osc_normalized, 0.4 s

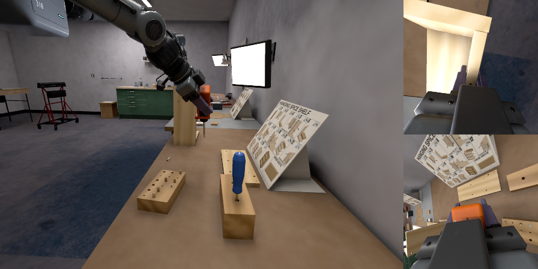R 612 -252 1139, 65 29 -70, -18 -84 -52, 46. L 546 266 1138, -8 -28 -96, -97 23 1, 22. Base. Camera 487 -873 1227, 16 95 -28, 99 -17 2

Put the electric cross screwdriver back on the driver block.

[0.226, -0.448, -0.052, -0.456, 0.106, 0.008, 0.23, 0.000, 0.000, 0.000, 0.000, 0.000, 0.000, 1.00, 0.000, 0.000, 0.000]
